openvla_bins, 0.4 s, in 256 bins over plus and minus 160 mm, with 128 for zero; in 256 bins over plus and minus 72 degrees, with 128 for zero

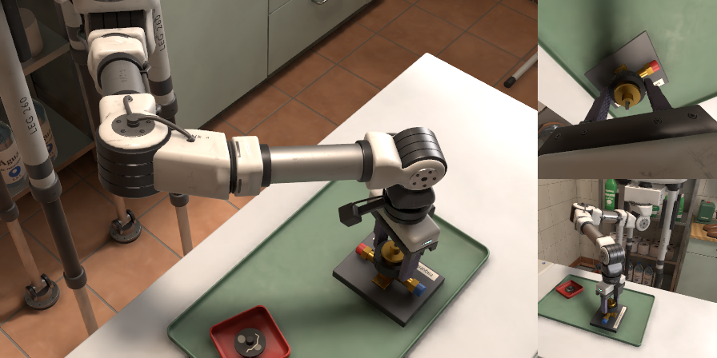R 190 119 1137, -1 65 76, -48 -67 57, 58. Camera 1010, 1 -65 -76

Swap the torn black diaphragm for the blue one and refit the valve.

128 128 128 128 132 132 111
